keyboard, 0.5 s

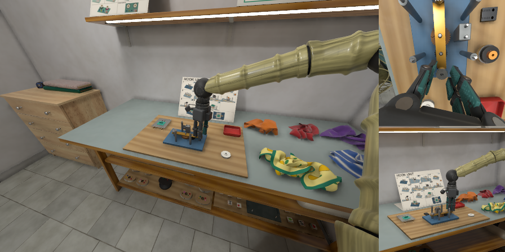R 57 385 542, -2 100 1, 59 1 80, 33. Base. Head -7 32. Camera 468, 0 54 84, 100 0 0

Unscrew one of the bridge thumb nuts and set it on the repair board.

> q22 x16
